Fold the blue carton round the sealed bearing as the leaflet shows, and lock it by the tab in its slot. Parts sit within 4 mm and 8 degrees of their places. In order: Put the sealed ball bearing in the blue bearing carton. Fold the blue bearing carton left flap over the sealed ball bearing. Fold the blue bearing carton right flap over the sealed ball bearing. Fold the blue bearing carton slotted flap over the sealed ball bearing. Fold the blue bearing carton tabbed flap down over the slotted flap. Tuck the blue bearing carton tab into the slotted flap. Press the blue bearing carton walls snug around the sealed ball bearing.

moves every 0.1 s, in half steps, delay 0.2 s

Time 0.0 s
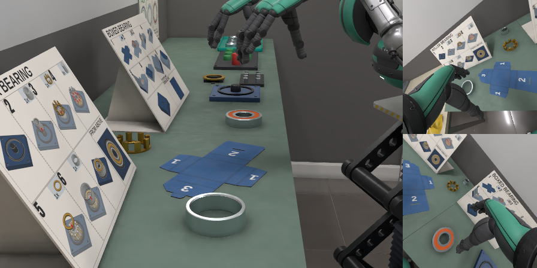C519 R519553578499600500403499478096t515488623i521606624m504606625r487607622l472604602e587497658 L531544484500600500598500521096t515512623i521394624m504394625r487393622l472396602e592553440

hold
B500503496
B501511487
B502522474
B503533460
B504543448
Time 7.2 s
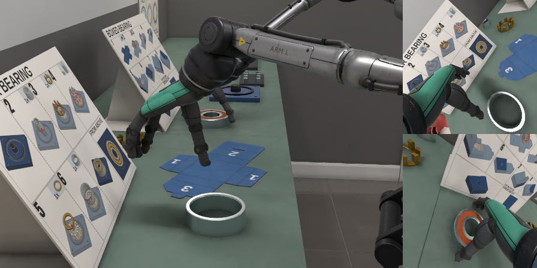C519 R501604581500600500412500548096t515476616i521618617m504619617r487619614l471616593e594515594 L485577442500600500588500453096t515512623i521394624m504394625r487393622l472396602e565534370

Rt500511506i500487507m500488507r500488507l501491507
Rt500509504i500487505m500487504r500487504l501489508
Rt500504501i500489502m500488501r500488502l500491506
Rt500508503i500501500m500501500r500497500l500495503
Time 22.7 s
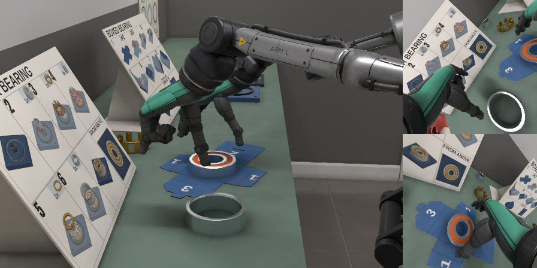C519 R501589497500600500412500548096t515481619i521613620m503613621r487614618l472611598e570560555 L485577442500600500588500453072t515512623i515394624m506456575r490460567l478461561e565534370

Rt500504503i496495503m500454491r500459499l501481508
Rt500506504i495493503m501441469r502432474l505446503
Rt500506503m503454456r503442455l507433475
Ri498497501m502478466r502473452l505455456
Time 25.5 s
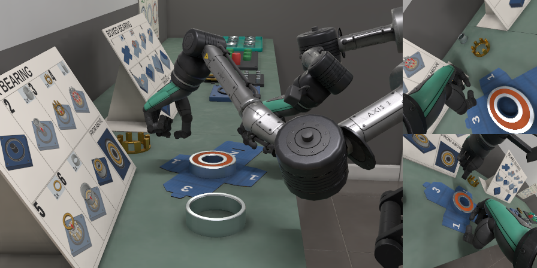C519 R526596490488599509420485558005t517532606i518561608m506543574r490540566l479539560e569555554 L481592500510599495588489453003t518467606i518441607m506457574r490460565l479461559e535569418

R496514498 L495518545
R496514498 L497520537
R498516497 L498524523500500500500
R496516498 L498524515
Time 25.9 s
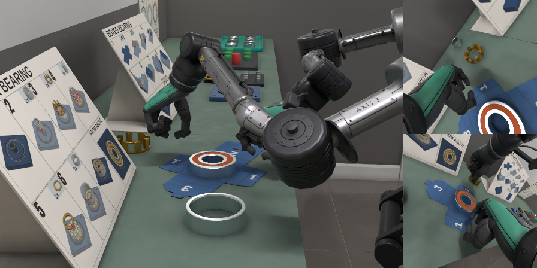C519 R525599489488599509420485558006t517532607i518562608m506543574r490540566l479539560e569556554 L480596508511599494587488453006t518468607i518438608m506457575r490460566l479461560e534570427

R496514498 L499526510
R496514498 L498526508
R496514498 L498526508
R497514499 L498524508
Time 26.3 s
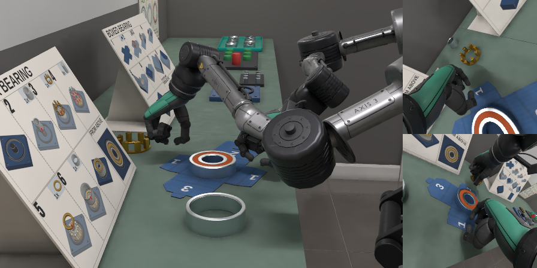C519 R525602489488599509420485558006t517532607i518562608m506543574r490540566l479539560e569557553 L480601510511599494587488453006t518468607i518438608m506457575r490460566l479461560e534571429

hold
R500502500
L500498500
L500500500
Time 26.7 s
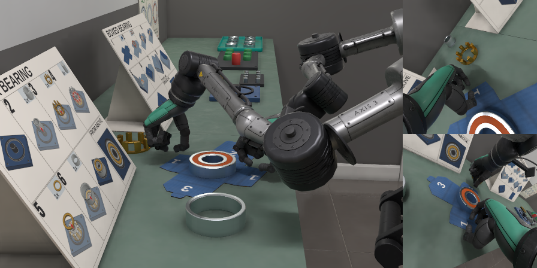C519 R524604489488599509420485558006t517532607i518562608m506543574r490540566l479539560e569558553 L480604511511599494587488453006t518468607i518438608m506457575r490460566l479461560e535572430

hold
R505508497 L499508498
R512522493500502500500 L498522497500502500500
R512528493 L500530496
R507524496 L501526497
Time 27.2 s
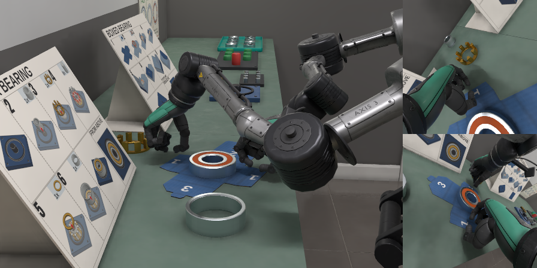C519 R526607488488599509421485559006t517532607i518562608m506543574r490540566l479539560e569559552 L479607511511599494587488452006t518468607i518438608m506457575r490460566l479461560e535573429

R502520499e506520499 L502518499
R500518500e509524499 L502516499
R500514500e509520499 L502514499
hold
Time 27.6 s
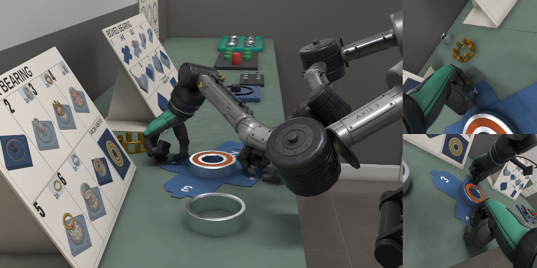C519 R526610487488599509421485559005t517533605i518562608m506543574r490540566l479539560e571563551 L479610511510599495587489452006t518468607i518439607m506457575r490460566l479461560e536575429

hold
hold
R494506506t501498502 L510508496i500499502
R488502507t501498503 L516504492
R485502509t501498503i499499501 L518502491i500499503
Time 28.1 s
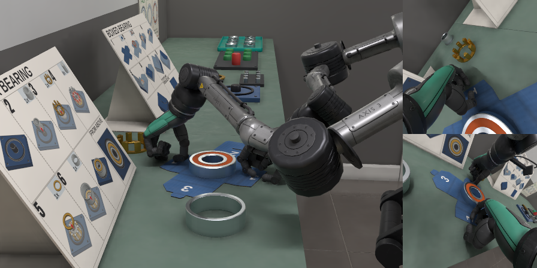C519 R526610487488599509421485559005t517533605i518563608m506543574r490540566l479539560e571564551 L479610511510599495587489452006t518468607i518439606m506457575r490460566l479461560e536575428

R485502509501500502500 L515502491i499499502
Rt501498502 L512502493
Ri500500499 L510500494i500503500
Rt501500501 L506496494
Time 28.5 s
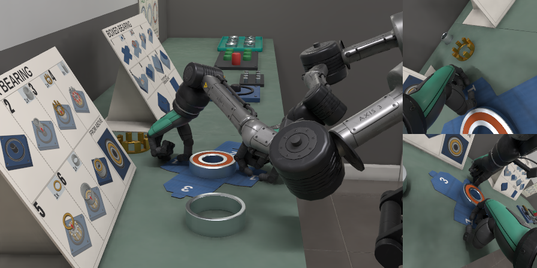C519 R524609488488599509421485559006t517531607i518562609m506543574r490540566l479539560e571563552 L482609510510599495587489452008t518468607i517434609m506457575r490460566l479461560e537575426

L506492494i501507498
R495506503t501501501 L509488492t499502500i501508497
L510484494i500503498e497492488
Rt501502500 L510486494i500500499
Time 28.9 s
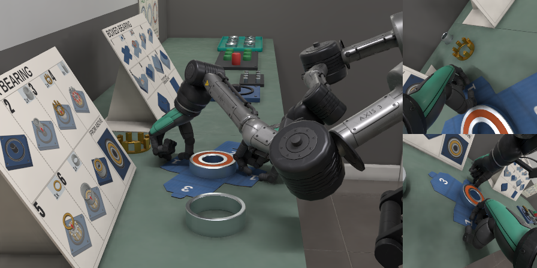C519 R524609488487599509420485559007t517530607i518562608m506543574r490540566l479539560e571563552 L483608509511599494587488452004t518466606i518438609m506457575r490460566l479461560e537575426

L510490494500498500500t499504501i500499500
L507494496
Rt501503500 Lt500501500
Lt501499500
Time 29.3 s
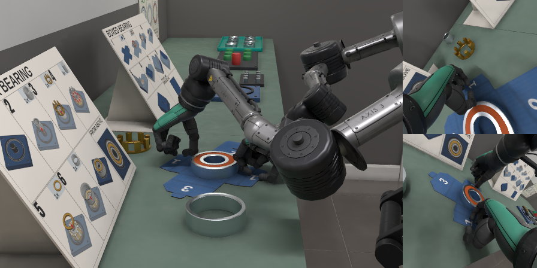C519 R524609488487599509421484559007t517530607i518562608m506543574r490540566l479539560e571563552 L486605507510599494587488453007t517469606i518439608m506457575r490460566l479461560e537574424

hold
hold
Rt502504499
R496506505500500500500
L499502503
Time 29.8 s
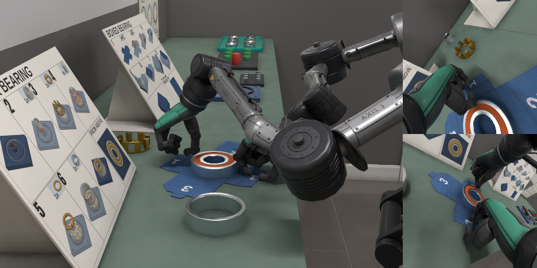C519 R524609488487599509421484559007t517531607i518562608m506543574r490540566l479539560e571563552 L485605507511599494587488453006t518468606i518439608m506457575r490460566l479461560e536574424

hold
hold
Rt501503500 L498500501
hold
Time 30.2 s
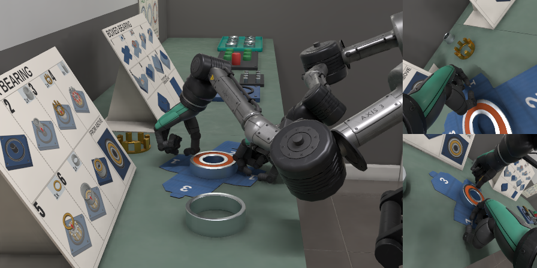C519 R524609488487599509420484558005t518532606i518562608m506543574r490540566l479539560e571563552 L485605508511599494587488453006t518468606i518439608m506457575r490460566l479461560e536574424

hold
L479504511
L463510520
L468518520
L483524511
L494524501
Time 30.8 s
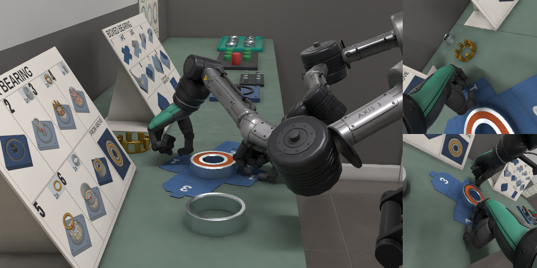C519 R524609488487599509420484558005t518532606i518562608m506543574r490540566l479539560e571563552 L481607511511599494587488453006t518468606i518439608m506457575r490460566l479461560e535573428

L500518500
L505510497
L511506495
L514504492
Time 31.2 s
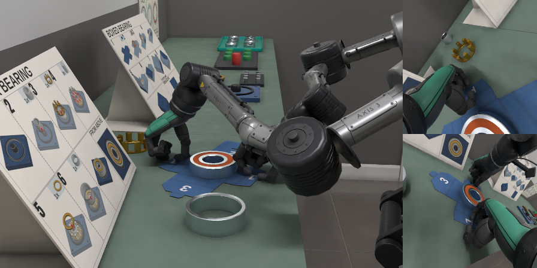C519 R524609488487599509420484558005t518532606i518562608m506543574r490540566l479539560e571563552 L480610511510599495588488453006t518468606i518439607m506457575r490460566l479461560e536574428

L515506491
hold
Rt500502500
Li501507499
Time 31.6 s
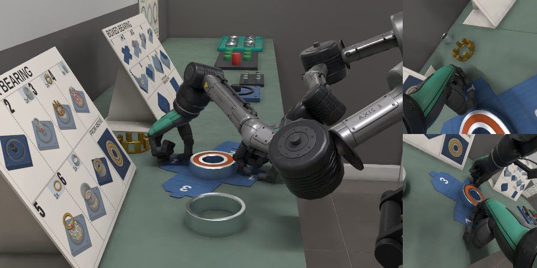C519 R524609489487599509420485558005t518532606i518562608m506543574r490540566l479539560e571563552 L482609510510599495588489453009t518468606i517433609m506457575r490460566l479461560e537575427

Li501508499
Li501509499
L507508496i501510498
L507506496i501511498
Li501511497
Li502512496
Li502513495
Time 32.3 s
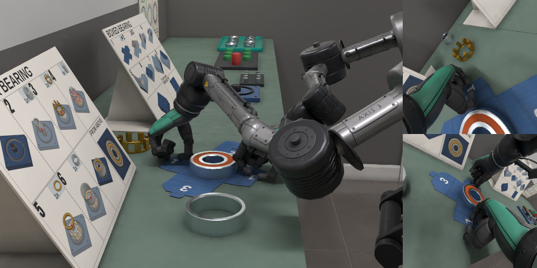C519 R524609488487599509420485558005t517532606i518562608m506543574r490540566l479539560e571563552 L482609510510599495588489453008t518468606i517434610m506457575r490460566l479461560e536575427

hold
Li502513495
Li502514494
L509504495
L509502495i503514493
Rt501503500 L509498495i502512494
L501490497i499495502
L502490499499500498500i498491504
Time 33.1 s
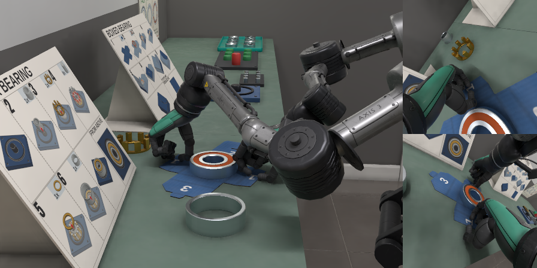C519 R524609488487599509420484558005t517532606i518562608m506543574r490540566l479539560e571563552 L483609509510599494588488453000t518467606i520448603m506457575r490460566l479461560e537575426

L502490499498500497500
L504490500499500494500t499502501i499496502
L505488497497500492500
L507488496496500493500
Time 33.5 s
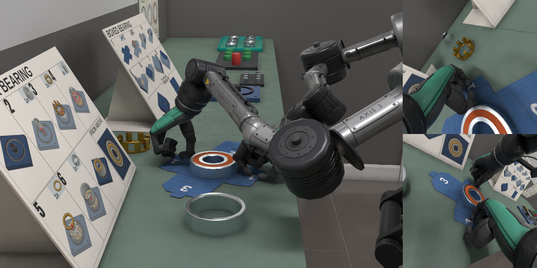C519 R524609488487599509420484558005t517532606i518562608m506543574r490540566l479539560e571563552 L483607509512599493587486453004t518467606i518439607m506456575r490460566l479461560e536574427

L509488495496500493500
hold
L502498499
Lt500499500
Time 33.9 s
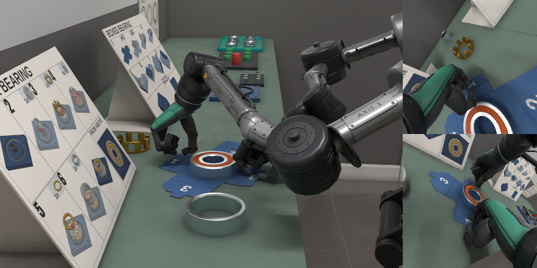C519 R524609488487599509420484558005t517532606i518562608m506543574r490540566l479539560e571563552 L485605508517598491587481454006t517469607i518438608m506456575r490460566l479461560e535573427

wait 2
L480506510501500502500
Rt501502500 L466510517502500503500
L467518518502500503500
L481522512501500506500
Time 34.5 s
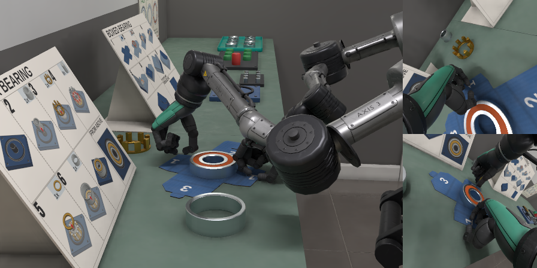C519 R524609488487599509420484558005t517532606i518562608m506543574r490540566l479539560e571563552 L482605510516598492587482453005t517468607i518438608m506456575r490460566l479461560e535573430

L493522504
L500516500501500502500
L505510497499500498500
L509504495498500497500
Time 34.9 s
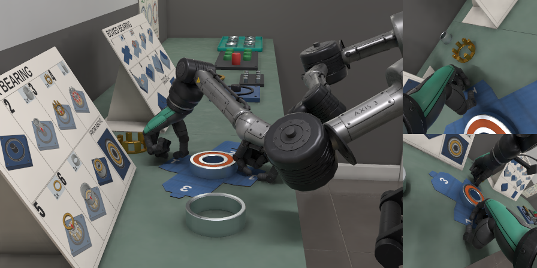C519 R524609488487599509420484558005t518532606i518562608m506543574r490540566l479539560e571563552 L480609511514599493587485453005t517468607i518438608m506457575r490460566l479461560e535574431

L510504494496500493500
L510502494496500490500
hold
hold
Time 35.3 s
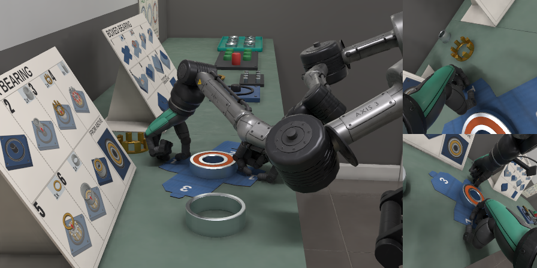C519 R524609489487599509420484558005t518532606i518562608m506543574r490540566l479539560e571563552 L481609511517598491586481453007t517468607i517435608m506457575r490460566l479461560e535573431

Li501504499
Li501505499
Li501506499
L505504497
L505500497497500495500i500507499
L505498497i501508498
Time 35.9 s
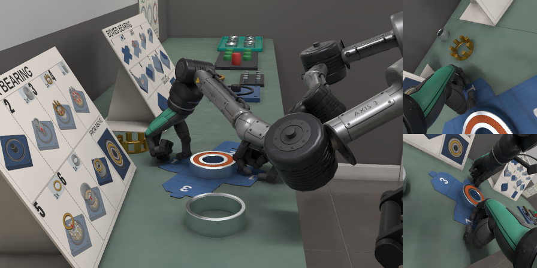C519 R524609489487599509420485558005t517532606i518562608m506543574r490540566l479539560e571563552 L481609510518598491586480453007t517468607i518435609m506457575r490460566l479461560e535573431

Li501509497
hold
Li500502499
L498498501i499497501
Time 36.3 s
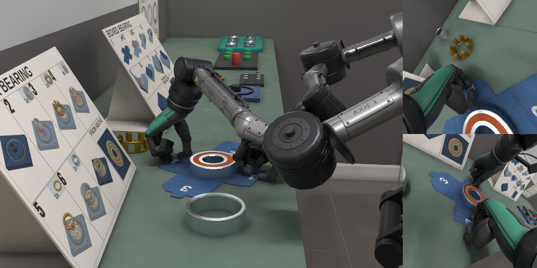C519 R524609488487599509420484558005t517532606i518562608m506543574r490540566l479539560e571563552 L482608510520597490586478454003t517468607i518442607m506457575r490460566l479461560e535573431

Li499496501
hold
hold
hold
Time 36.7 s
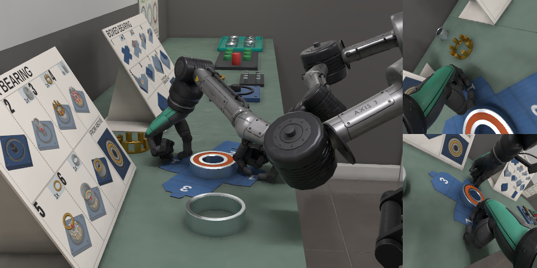C519 R524609488487599509420484558005t517532606i518562608m506543574r490540566l479539560e571563552 L482608510520597490586478454005t517467607i518438608m506457575r490460566l479461560e535573431

hold
L491500505503500505500
L485500507504500510500
Rt501501500 L485506507504500510500
L491510505504500507500
L500510500
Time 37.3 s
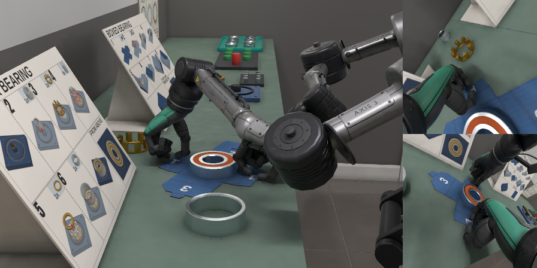C519 R524609489487599509420484558005t518532606i518562608m506543574r490540566l479539560e571563552 L480609511515599492587483453005t517467607i518438608m506457575r490460566l479461560e535573431

L509506495
R495504503 L514504492498500497500
R493504504 L514504492496500493500
R490504506 L514504492495500491500e496492498
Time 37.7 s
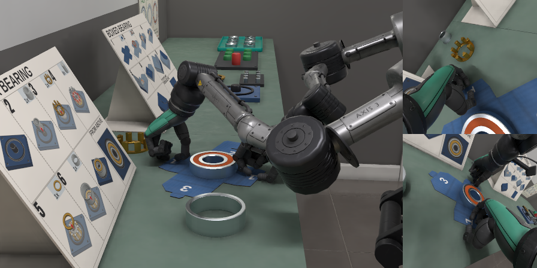C519 R524609489487599509420484558005t517532606i518562608m506543574r490540566l479539560e571563552 L481609511515599493587484453007t517467607i517435608m506457575r490460566l479461560e536574430

R488504507 L514506492495500491500e495494496
R488504507t501502500 Li501507499
L507510493497500495500i501510498
Rt501503499 Li502512498
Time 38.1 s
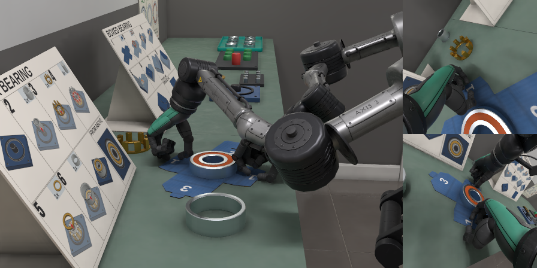C519 R523609489487599509420485558006t517531607i518562608m506543574r490540566l479539560e571563553 L483608510517598491586480453009t517468607i517430609m506457575r490460566l479461560e535573430

Li502514497
Rt502504499 Li502515496
Rt502505498i500501501 Li502516495
Li503517495
Li503518494
Ri500502500 L509508492i503519493
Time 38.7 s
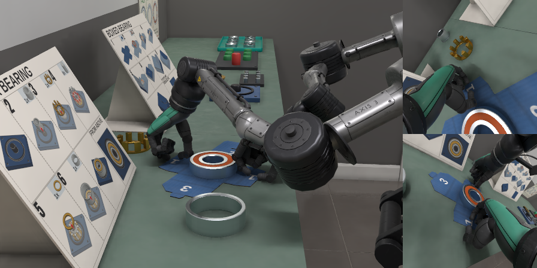C519 R523609489487599509420485558007t517530607i518561608m506543574r490540566l479539560e571563553 L482608510518598491586480453009t517468607i517431610m506457575r490460566l479461560e535573430

L509506492i503520492
L509502492i504521491
Rt502505498 L506498494i502511495
L503490498t500504500i499492503
L502488499i498489505
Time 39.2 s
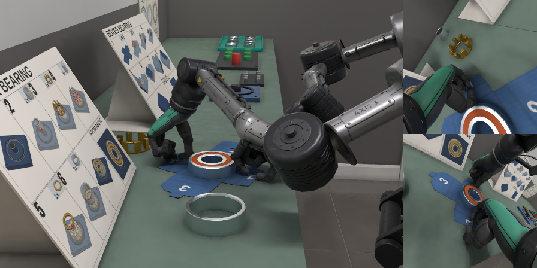C519 R523609489487599509420484558006t517532606i518562608m506543574r490540566l479539560e571563553 L483608509519598490586478454000t518464606i520450602m506457575r490460566l479461560e535573429

Ri500500501 L502488499t499506501i498491504
R498504504 L503492498501500502500t499506502
R499504503 L503492498
R503502501i500499500 L503492498501500502500t500500501
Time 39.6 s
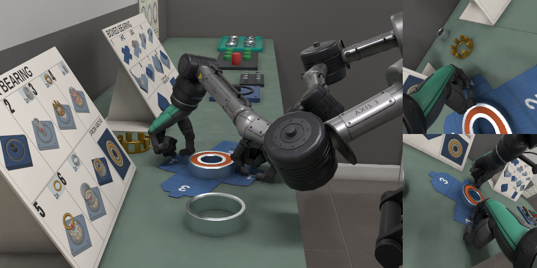C519 R523610489487599509420484558005t518532605i518563608m506543574r490540566l479539560e571563553 L484606509519598490586478454005t517468606i518439608m506457575r490460566l479461560e535572429

L503492498501500502500t500498500
Rt500502499 L505494497501500502500
R500502500 L503496498501500502500
Ri500499499
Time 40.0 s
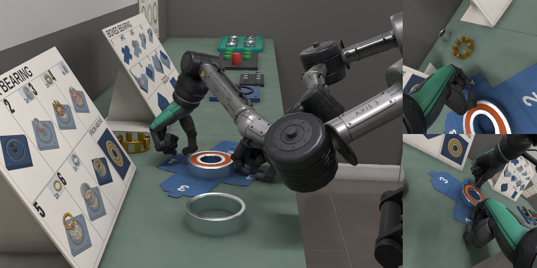C519 R523610489487599509421484559004t519534605i518562608m506543574r490540566l479539560e571563553 L485605508518598491586480453007t517469607i518439608m506457575r490460566l479461560e535572428

hold
Rt499501500
Rt499500500
hold
Rt499499501
L502500499
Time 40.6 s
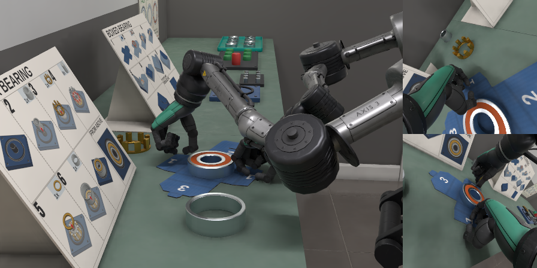C519 R523610489487599509421484559004t518534605i518562607m506543574r490540566l479539560e571563553 L485604508517598491586481453006t517468607i518439608m506457575r490460566l479461560e535572427

Rt499499501
Rt499498501 L502500499
Rt499498502
hold
Rt500498502
Rt500497502 L496500500499504503500
L483500506496514509500
L471500511492522514500
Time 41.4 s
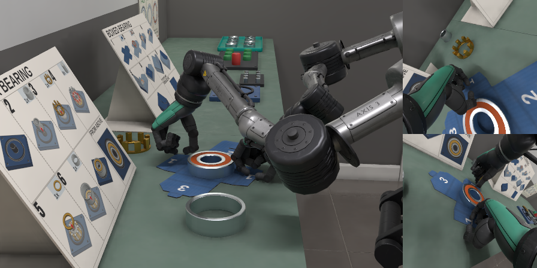C519 R523610489487599509421484559004t517533606i518562607m506543574r490540566l479539560e571563553 L485604508517598491586481453006t517468607i518439608m506457575r490460566l479461560e535573427

L468504513490528518500
Rt500497502 L472510512490530518500
L477516509491530520500
Rt500496502 L484520505493526519500
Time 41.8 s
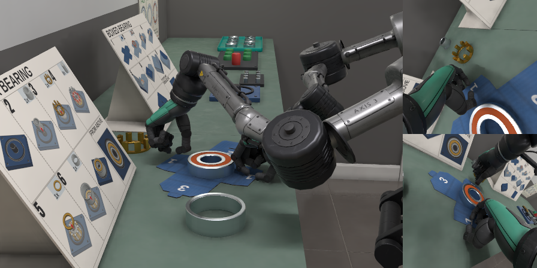C519 R523609489487599509421484559004t518533606i518562607m506543574r490540566l479539560e571563553 L479606510503599483578487439006t517468607i518439608m506457575r490460566l479461560e534571429

L496524500497520514500
Rt499496502 L501520497498512508500
L507512496
R500504500500498500500 L510508494
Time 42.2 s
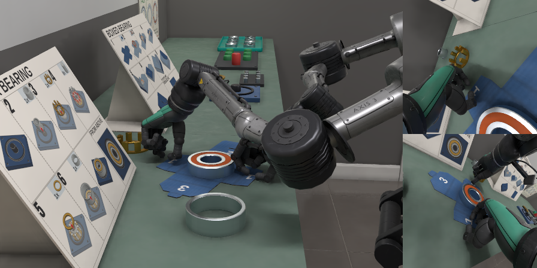C519 R523609489487599509421484559005t518532606i518562607m506543574r490540566l479539560e571563553 L476609511492598480570492429006t517468607i518439608m506457575r490460566l479461560e534572428

R497504502t500497501 L515508493
R493504504 L515508493
R492504503 L514508492t501500500i500499501
R493504504t501499500 L514508492i500501500
